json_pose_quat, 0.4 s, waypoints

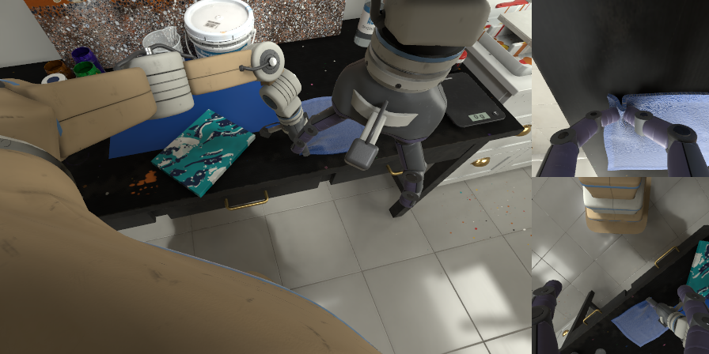R 281 40 1104, 0 0 -100, 0 100 0, 126, tips 0 -74 146, 0 74 147. L 519 182 779, 24 -25 -94, 72 69 1, 1, tips 0 10 144, 0 -8 143. Camera 76 37 1387, 43 27 -86, 53 -85 0
{"right": {"position": [0.281, 0.040, 1.104], "rotation": [0.001, 0.000, -1.000, 0.001], "gripper": 0.126, "thumb": [0.000, -0.074, 0.146], "index": [0.000, 0.074, 0.147]}, "left": {"position": [0.519, 0.182, 0.779], "rotation": [0.163, 0.386, 0.905, -0.067], "gripper": 0.001, "thumb": [0.000, 0.010, 0.144], "index": [0.000, -0.008, 0.143]}}

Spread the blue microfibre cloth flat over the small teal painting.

{"right": {"position": [0.281, 0.040, 1.105], "rotation": [0.000, 0.000, -1.000, 0.001]}, "left": {"position": [0.496, 0.217, 0.803], "rotation": [0.150, 0.465, 0.871, -0.046], "gripper": 0.000, "thumb": [0.000, -0.001, 0.140], "index": [0.000, 0.007, 0.137]}}
